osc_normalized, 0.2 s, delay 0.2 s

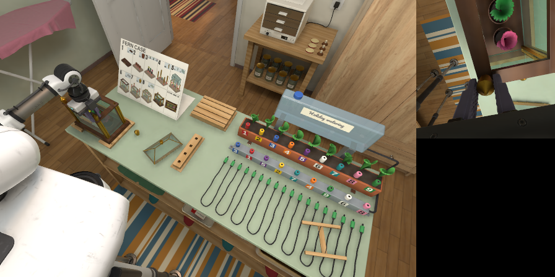R 588 263 187, 0 0 -100, 97 -23 0, 24. Base. Camera 155 -369 916, 54 15 -83, 29 -96 1

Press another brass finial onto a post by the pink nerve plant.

[0.000, 0.000, 0.000, 0.000, 0.000, 0.000, 0.30, 0.000, 0.000, 0.000]
